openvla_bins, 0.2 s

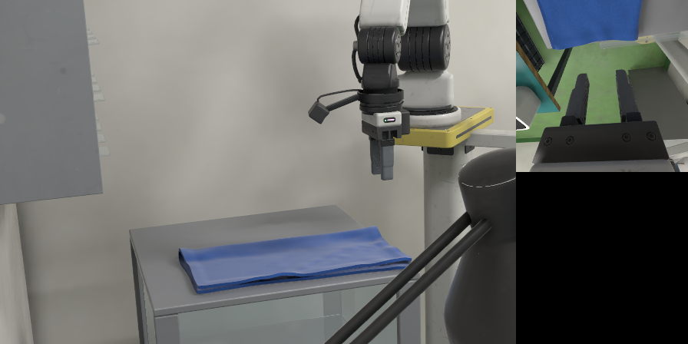R 191 -4 1323, 5 97 23, -23 -22 95, 30. Camera 1327, -6 -97 -23

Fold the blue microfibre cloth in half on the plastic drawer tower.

done
